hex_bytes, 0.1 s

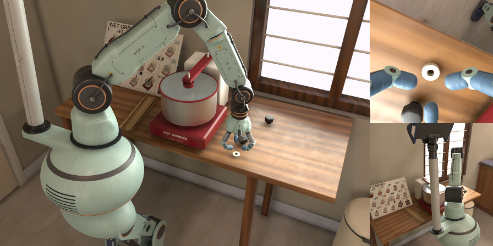R 180 935 1067, 0 100 0, -84 0 54, 38, tips 0 -27 133, 23 13 133, -24 13 132. Base. Camera 979, -1 61 79, 100 2 0

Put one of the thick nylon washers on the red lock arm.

800800864800800800BB9800800800800800800800800800800800800
